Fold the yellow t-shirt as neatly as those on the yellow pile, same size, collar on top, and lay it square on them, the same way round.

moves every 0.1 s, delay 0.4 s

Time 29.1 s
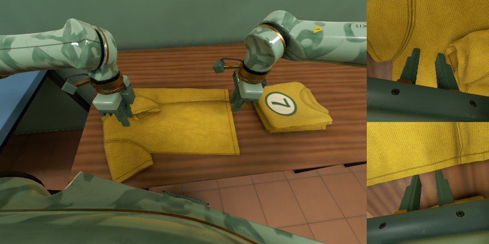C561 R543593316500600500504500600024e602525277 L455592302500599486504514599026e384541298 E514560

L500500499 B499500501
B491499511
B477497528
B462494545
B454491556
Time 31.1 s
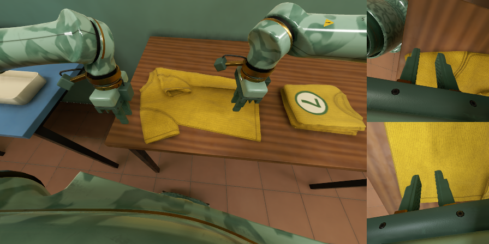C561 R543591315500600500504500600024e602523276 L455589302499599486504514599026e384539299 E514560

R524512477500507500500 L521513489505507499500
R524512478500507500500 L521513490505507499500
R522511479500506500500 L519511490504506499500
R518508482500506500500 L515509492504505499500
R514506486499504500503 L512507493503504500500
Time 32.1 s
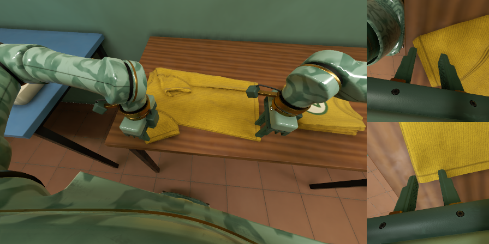C561 R561600297500600501523500597034e621530257 L471600295500600499523501597036e402547311 E514560

hold
R500500500 L500501500
R500503500 L500503500
R501505501 L499504500
R501505501 L499505500501500499500
R501505501 L499505499
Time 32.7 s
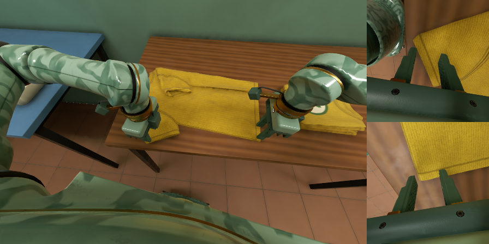C561 R563601295500600500524500597037e622530257 L473601294500600500524501597036e402548311 E514560

R501505501 L499505499
R501505501 L499505500
R501505500 L499505501
R500506499 L499505500
R500506499 L500505499
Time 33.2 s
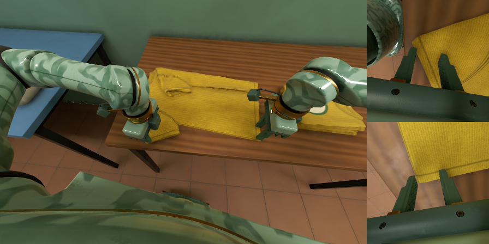C561 R563603296500600500524500597037e622531257 L472603294500600500524500597036e402550311 E514560

R500505500 L500505499
R500504500 L500503500
hold
R499500499501501499497 L500500499
L500500499
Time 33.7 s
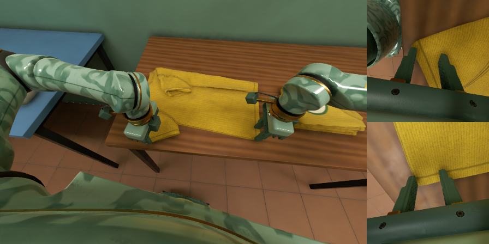C561 R564606296500600500524500597037e622533257 L472606294500600500524500597036e401552310 E514560

R500499500500500500500
hold
hold
hold
R500500499
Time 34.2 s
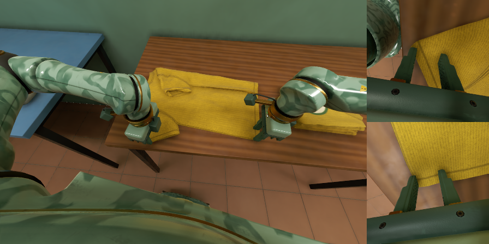C561 R563607296500600501525499597034e622533258 L472607294500600500524500597036e401552310 E514560

R500501499500500500503 L500501500
R500502499 L500502500
R500503500500500500497 L500502500
R500503500 L500502500
R500503499
hold
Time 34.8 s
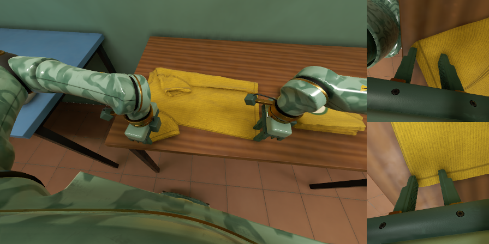C561 R564608296500600500525500597037e622533258 L472607294500600500524500597036e401553310 E514560

hold
R500502500500500500497 L500502500500500500497
R500502500499500500496 L500502501
R500502501499500500497 L500502502500500500496
R500502501 L501502502
R500502502500500500496 L501502503501500500496
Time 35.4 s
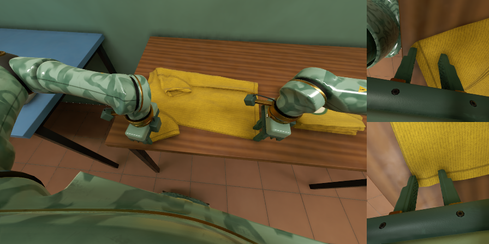C561 R564608297500600501525499597034e622534258 L472607295500600500524500597036e401553310 E514560

hold
R501502502500500500497 L500502503500500500496
R501502502 L500502503
R501502502500500501496 L500502503500500500496
R501502503 L501502503
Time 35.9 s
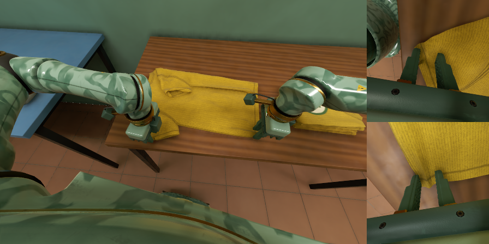C561 R564608297500600500525500597024e621534258 L472607295501600500524500597026e401553310 E514560

R501503502499500500497 L501502503501500500496
R501503503 L501502503
R501502502500500500496 L500502503500500500496
R501502502 L500502504
R501503502500500500497 L500502503500499500497
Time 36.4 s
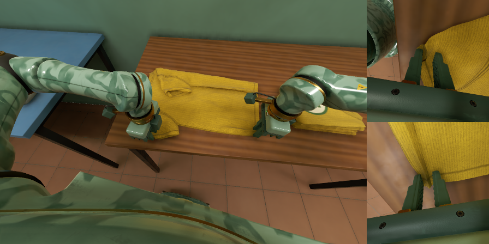C561 R564608298500600501525499597017e621534258 L473607296501600500525500597018e401553310 E514560

R501502503 L501502503
R501502502500500500497 L501502503500500500497
R501503502 L501502503
R501502502 L500502502
hold
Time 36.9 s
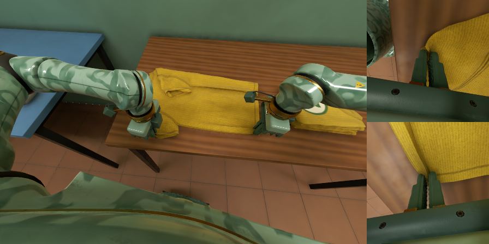C561 R564608299500600500525500597006e621534259 L473607298501600500524500597006e401553310 E514560

R500503501
hold
hold
R500502500
hold
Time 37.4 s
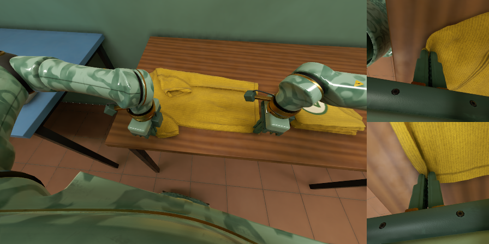C561 R565608300500600500525500597004e621534259 L473607298501600500525500597002e401553310 E514560

hold
R500503500
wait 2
R500500500499500501500 L500497501500500501500
R500497500498500501500 L500493501499500502500
R500495500497500501500 L501489501
R500494500497500501500 L501486501499500501500
R500493500498500501500 L500485502498500500500
R501493501498500501500 L501485504498500500500
R501493502497500501500 L501484505498499500500
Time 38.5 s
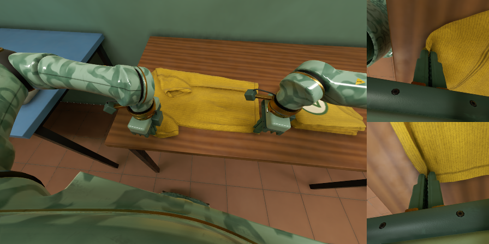C561 R564608300500600499525501597004e621533259 L473606298500600499525501597002e402551310 E514560

R500493502497500501500 L502483506498500501500
R500493503497500501500 L502482508498500501500
R501492504497500500500 L503481510498500501500
R501492504496500500500 L503481512497500501500
R501492505496500501500 L503482514497500501500
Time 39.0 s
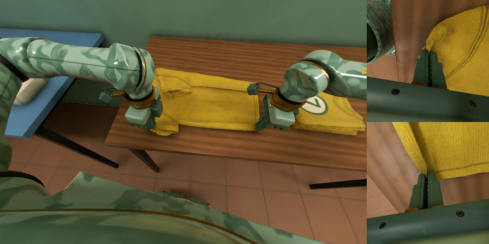C561 R565604301498600494525507597004e620532259 L474597300499600496524504597002e402545312 E514560

R502493506496500501500 L504483516497500500500
R502493507496500501500 L505483518498500500500
R502494507496500501500 L505485520498500501500
R502494508496500501500 L505486522498500501500
R502495509496500501500 L506488524497500501500
